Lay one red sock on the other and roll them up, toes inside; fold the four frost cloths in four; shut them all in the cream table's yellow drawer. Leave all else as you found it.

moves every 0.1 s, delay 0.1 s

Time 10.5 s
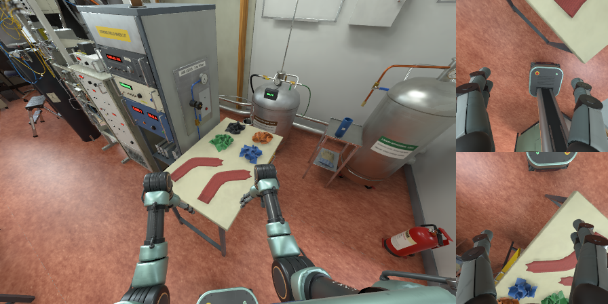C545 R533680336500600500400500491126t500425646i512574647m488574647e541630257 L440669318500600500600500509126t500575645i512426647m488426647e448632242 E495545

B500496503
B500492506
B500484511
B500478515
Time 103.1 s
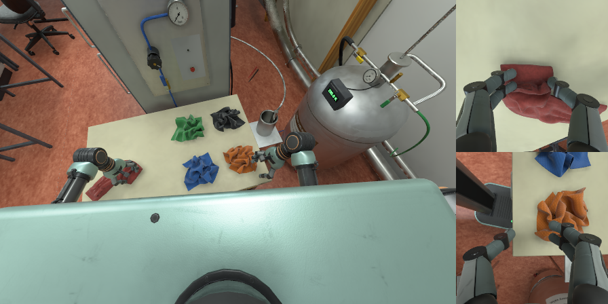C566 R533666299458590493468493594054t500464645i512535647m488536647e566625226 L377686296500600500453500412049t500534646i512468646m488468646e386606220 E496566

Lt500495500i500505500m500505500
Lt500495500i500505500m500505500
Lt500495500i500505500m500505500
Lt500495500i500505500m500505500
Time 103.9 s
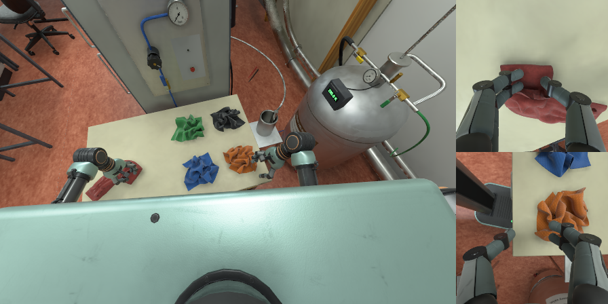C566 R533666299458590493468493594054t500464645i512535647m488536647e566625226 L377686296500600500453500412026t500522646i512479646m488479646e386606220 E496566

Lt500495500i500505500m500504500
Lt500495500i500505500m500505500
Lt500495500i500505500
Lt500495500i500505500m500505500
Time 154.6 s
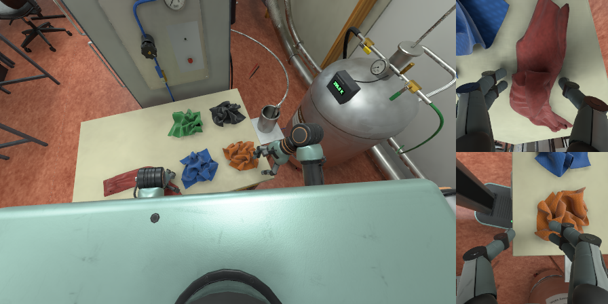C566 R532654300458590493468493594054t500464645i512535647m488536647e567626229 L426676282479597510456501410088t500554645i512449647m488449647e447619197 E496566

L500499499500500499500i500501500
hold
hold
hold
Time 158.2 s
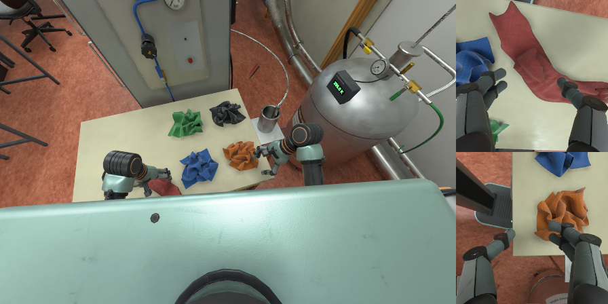C566 R532654300458590493468493594054t500464645i512535647m488536647e567626229 L423662284497600503406498467083t500551646i512451646m488450647e415619204 E496566

L499499499500518499500
L500499499499518500500
L500499499499518500500
L500499500499518500500
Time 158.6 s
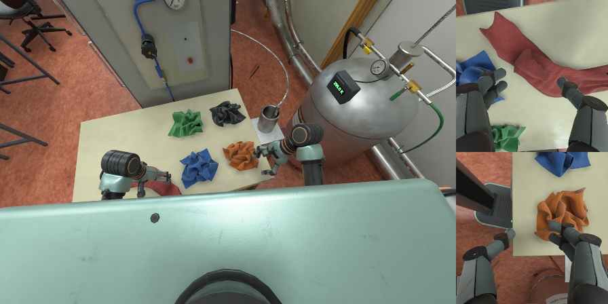C566 R533654300458590493468493594054t500464645i512535647m488536647e567626229 L422662284498600502400499493083t500551646i512451646m488450647e412618205 E496566

L500499500499519500500
L500499500499519500500
L500499500499518500500
L500499499499518500500
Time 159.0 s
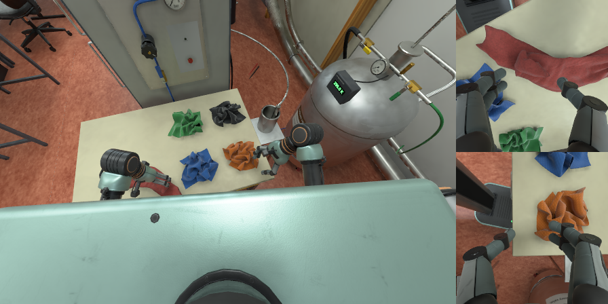C566 R532654300458590493468493594054t500464645i512535647m488536647e567626229 L422662284499600501402499519083t500551646i512451646m488450647e411618205 E496566

L500499499499518500500
L500499499499515500500
L500499499500510500500
L501500499500505500500
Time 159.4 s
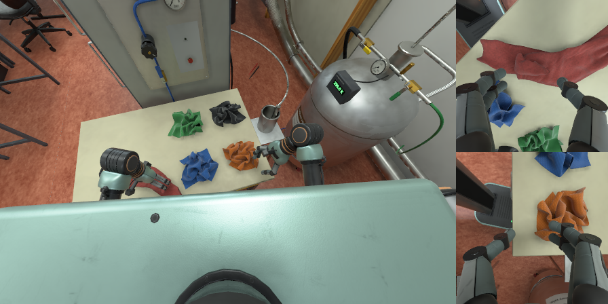C566 R532654300458590493468493594054t500464645i512535647m488536647e567626229 L422662284500600500409499541083t500551646i512451646m488450647e410618206 E496566

hold
hold
hold
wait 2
L497499502498501496500
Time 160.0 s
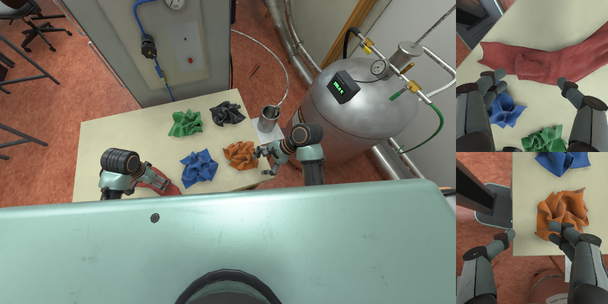C566 R532654300458590493468493594054t500464645i512535647m488536647e567626229 L422662284500600500410499543083t500551646i512451646m488450647e411618206 E496566

L495500504496503492500
L491501506494505489500
L491502506493506487500
L491502506492506485500
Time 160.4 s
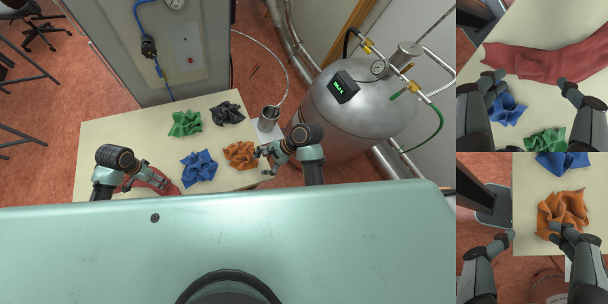C566 R532654300458590493468493594054t500464645i512535647m488536647e567626229 L420662285509600495412510547083t500551646i512451646m488450647e401614210 E496566

L493503505491505485500
L495504504491504485500
L496506503491503485500
L497510501491501485500
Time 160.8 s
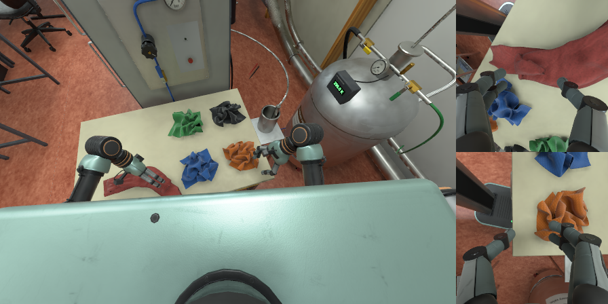C566 R533654300458590493468493594054t500464645i512535647m488536647e567626229 L418663287528594482420534550083t500551646i512451646m488450647e392611219 E496566

L497512500491500485500
L498511500493500488500
L499508500495500492500
L501504500497500496500
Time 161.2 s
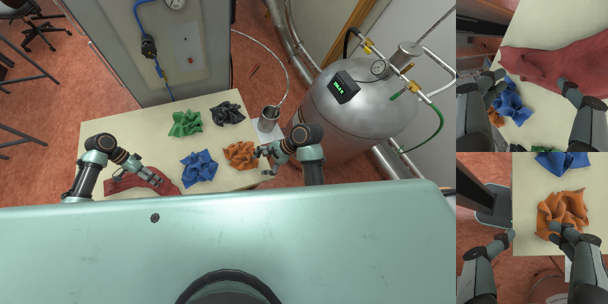C566 R533654300458590493468493594054t500464645i512535647m488536647e567626229 L417668288547583471430555545083t500551646i512451646m488450647e393612225 E496566

L501501499
hold
hold
hold
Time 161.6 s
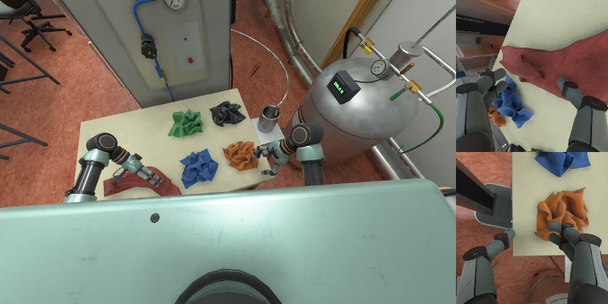C566 R532654299458590493468493594054t500464645i512535647m488536647e567626229 L417669288550581468432559544083t500551646i512451646m488450647e394613227 E496566

hold
L503499498
L506499496500500499500
L509499494
L510499493499500498500
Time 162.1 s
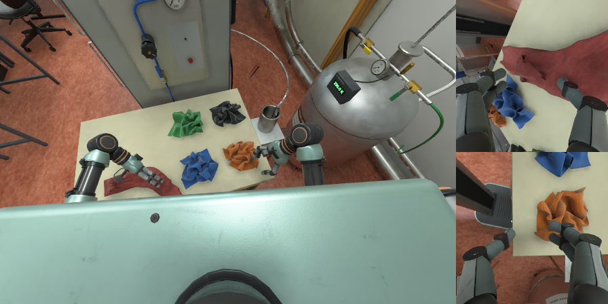C566 R533654299458590493468493594054t500464645i512535647m488536647e567626229 L418669287550581468432559544083t500551646i512451646m488450647e394613227 E496566

L510499492
L510498493
L511497493500500501500
L511497493501500502500
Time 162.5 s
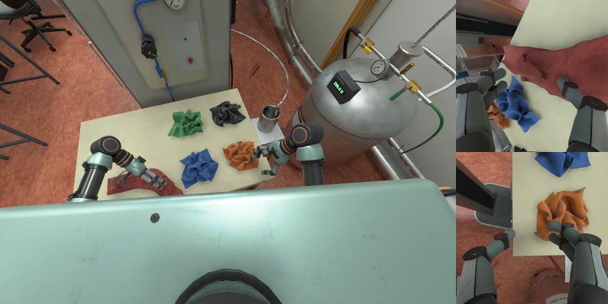C566 R533654300458590493468493594054t500464645i512535647m488536647e567626229 L422668284551580468433560543083t500551646i512451646m488450647e395614224 E496566

L509497494
L506498495501500501500
L503499497
hold
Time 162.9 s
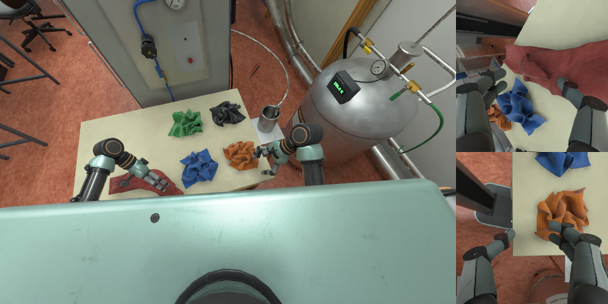C566 R532654300458590493468493594054t500464645i512535647m488536647e567626229 L425668282549581469432558544083t500551646i512451646m488450647e396614222 E496566

hold
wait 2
L501498499
hold
L501499499
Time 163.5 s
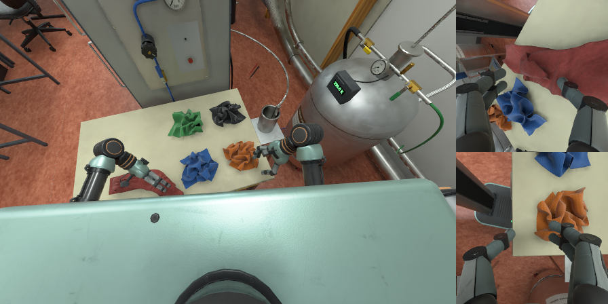C566 R533654300458590493468493594054t500464645i512535647m488536647e567626229 L425668282549581469432559544083t500551646i512451646m488450647e396614221 E496566

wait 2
L503498498499500499500
L505498496498500497500
L508498494497500495500
L509498493497500495500
